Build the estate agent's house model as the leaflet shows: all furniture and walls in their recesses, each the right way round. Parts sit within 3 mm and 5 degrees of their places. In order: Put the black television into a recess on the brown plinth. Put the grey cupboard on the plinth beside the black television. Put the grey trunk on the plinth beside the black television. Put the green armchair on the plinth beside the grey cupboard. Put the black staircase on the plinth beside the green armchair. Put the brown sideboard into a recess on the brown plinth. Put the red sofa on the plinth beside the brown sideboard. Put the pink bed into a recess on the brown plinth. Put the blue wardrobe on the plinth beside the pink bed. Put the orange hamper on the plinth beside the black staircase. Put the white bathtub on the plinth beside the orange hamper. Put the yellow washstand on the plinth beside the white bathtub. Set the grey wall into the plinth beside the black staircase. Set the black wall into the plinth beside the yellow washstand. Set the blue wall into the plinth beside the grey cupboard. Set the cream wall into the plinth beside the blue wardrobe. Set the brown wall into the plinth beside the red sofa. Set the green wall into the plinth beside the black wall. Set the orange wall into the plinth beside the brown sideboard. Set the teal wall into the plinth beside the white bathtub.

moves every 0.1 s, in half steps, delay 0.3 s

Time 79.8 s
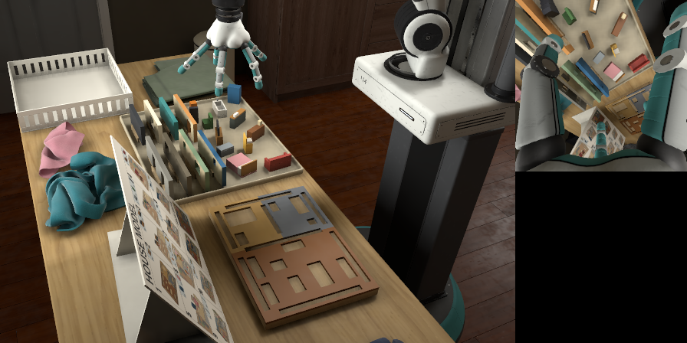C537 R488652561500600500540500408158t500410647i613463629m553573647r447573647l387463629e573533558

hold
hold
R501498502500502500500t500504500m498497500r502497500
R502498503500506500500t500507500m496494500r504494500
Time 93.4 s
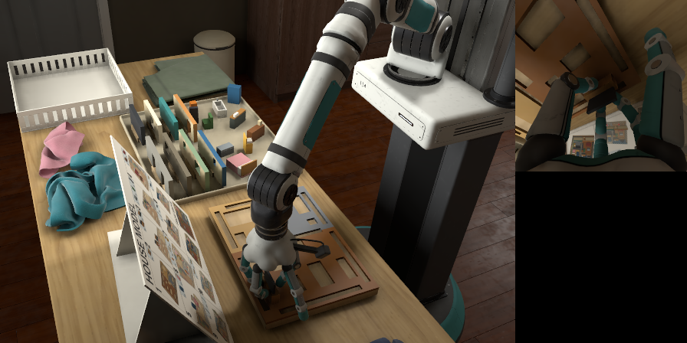C537 R515698431503600501407503462028t500477646i597468641m513518646r487517646l404469641e560569496

R488430601500514500500i506498495
R487454617502516499500i503499497
R486476625503520500500l496499496
R486492628501520502500l497499497
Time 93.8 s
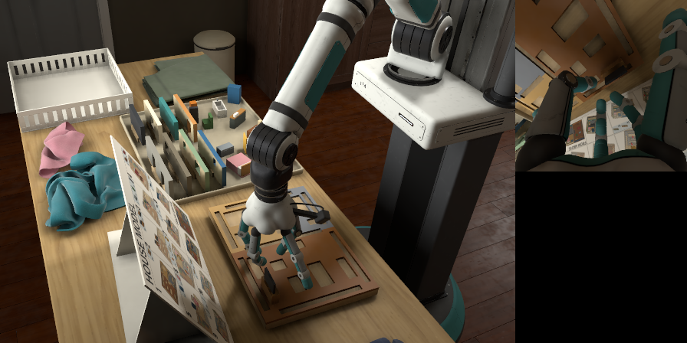C537 R513680443502600500405502469031t500476646i610464632m514519646r487519646l392465634e563554509

R484498629500520500500
R484500629502520499500
R486500628503520500500
R486498628501520502500
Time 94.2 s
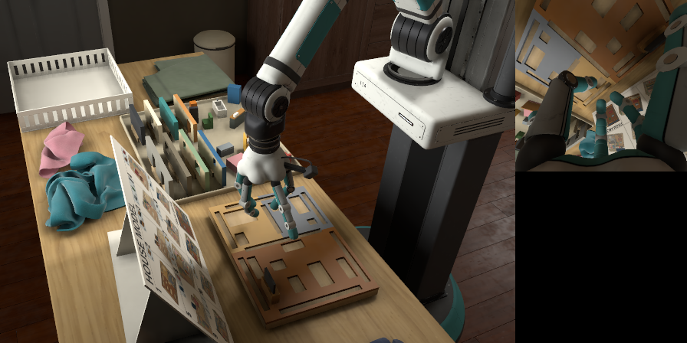C537 R510676470502600499401502483031t500476646i612463629m514519646r487519646l388464630e565544523

R486498628501518502500
R486498628501518502500
R484498629501520502500
R484498629503520500500
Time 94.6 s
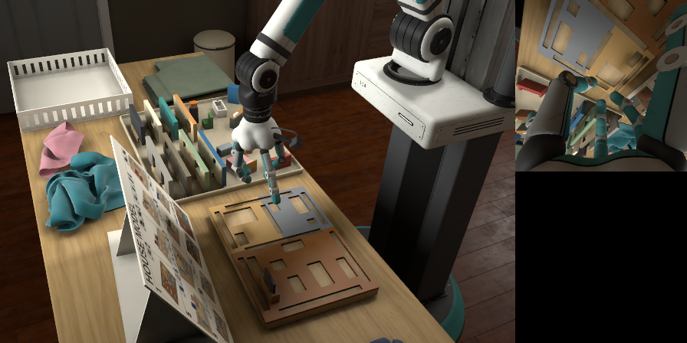C537 R506676498502600499400502498031t500476646i612463629m514519646r487519646l388464630e566539536

R485500626503520500500
R485500626501520502500
R484500629501520502500
R484498629503520500500
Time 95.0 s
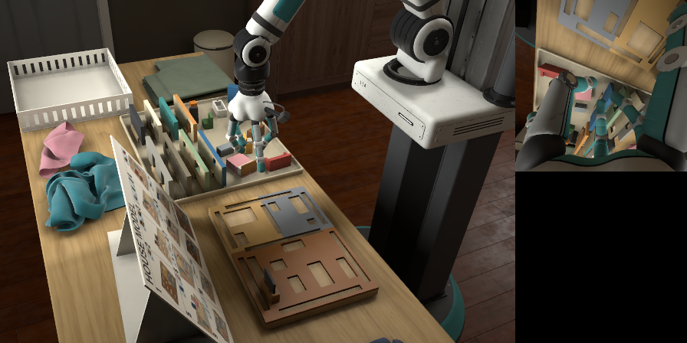C537 R502676529501600499401501515031t500476646i612463629m514519646r487519646l388464630e566537547

R483498628503520500500
R483500628503518500500
R484510629503518500500
R486522628501520502500
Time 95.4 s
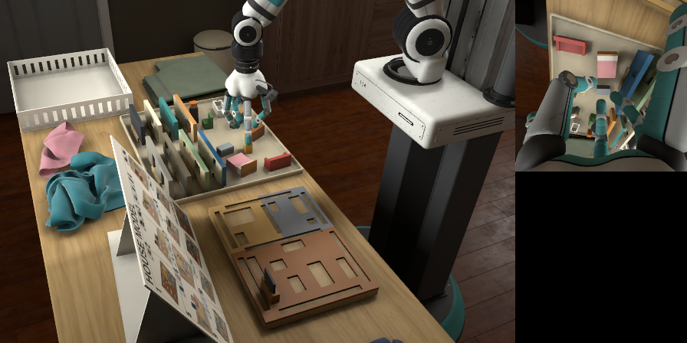C537 R499676554501600499404501528031t500476646i612463629m514519646r487519646l388464630e565537557

R485540624501520502500
R485556616503518500500
R486560595503514500500
R490552571503510500500
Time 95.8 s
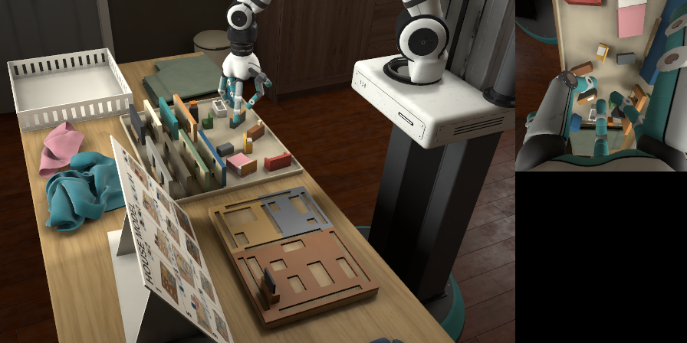C537 R495680582500600498409501542031t500476646i612463629m514519646r487519646l388464630e558541569

R495534542503506500500
R498518520
hold
R501500502501500502500
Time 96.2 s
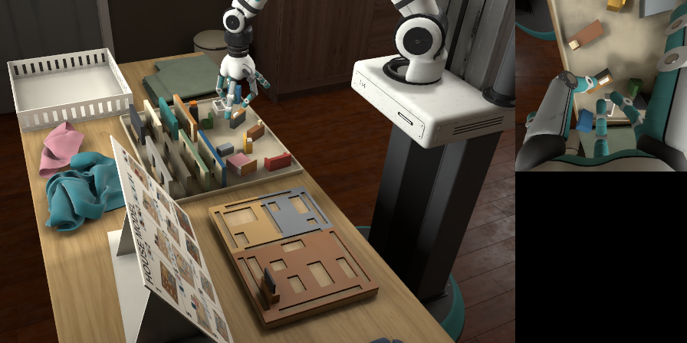C537 R493692601501600499414501551031t500476646i612463629m514519646r487519646l388464630e550549579

hold
hold
R502498499
hold
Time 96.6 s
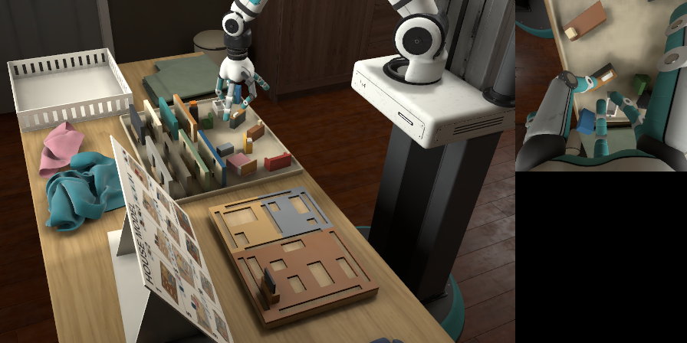C537 R493694602500600500414500551031t500476646i612463629m514519646r487519646l388464630e550550579

R503498498
R503498495
hold
R502500499
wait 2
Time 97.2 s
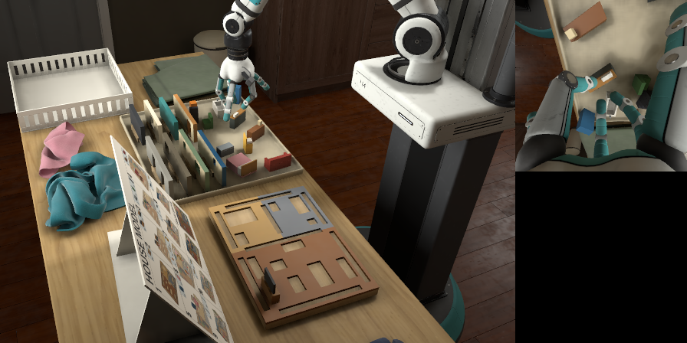C537 R493693601500600500414500551031t500476646i612463629m514519646r487519646l388464630e550549579

R503502500
R504508499
R504518499
R504528499
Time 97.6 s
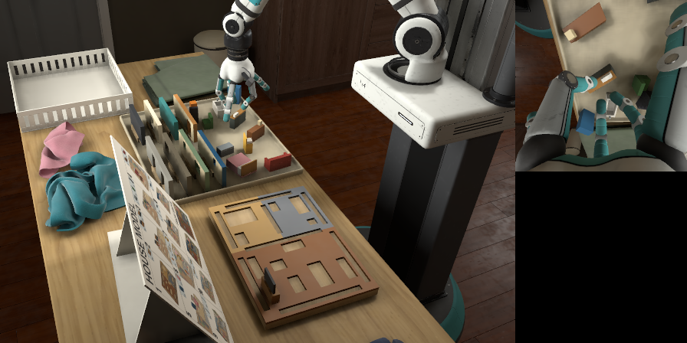C537 R493694601500600500414500551031t500476646i612463629m514519646r487519646l388464630e549550579

R503532500
R503532500
R502522499
R502512499
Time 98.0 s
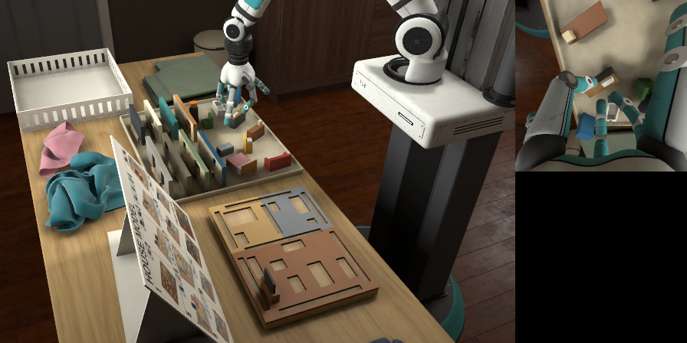C537 R493699601500600500414500551031t500476646i612463629m514519646r487519646l388464630e546553580

hold
hold
hold
Rt500503500m498498500r502497500
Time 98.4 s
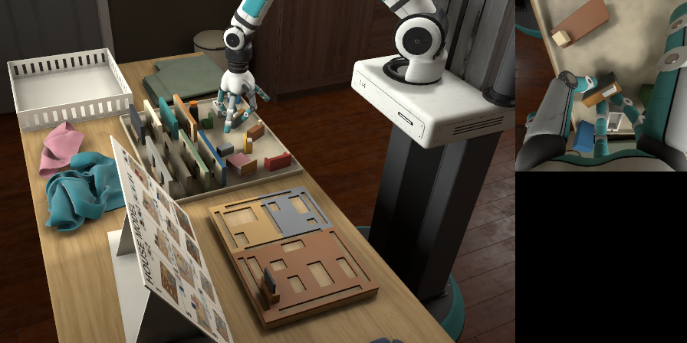C537 R493704601500600500414500551031t500476646i612463629m514519646r487519646l388464630e544555581

Rt500504500m497496500r503496500
Rt500504500
Rt500504500m497496500r503496500
Rt500504500m497496500r503496500
Rt500504500m497496500r503496500
Rt500499500m500499500r500499500
